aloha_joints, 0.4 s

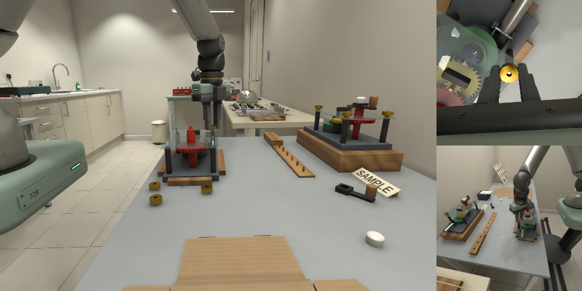R joints 1 38 43 105 -32 51 -70, 473 260 900, 0 0 -100, 79 61 0, 22. Torso joints 492. Base. Camera 451 -409 1029, 5 96 -28, 100 -6 -1
[0.019, 0.655, 0.746, 1.830, -0.565, 0.883, -1.230, 0.20, 0.492, 0.000, 0.000, 0.000]

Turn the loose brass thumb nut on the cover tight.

[-0.131, 0.587, 0.536, 1.830, -0.392, 0.833, -0.405, 0.15, 0.491, 0.000, 0.000, 0.000]
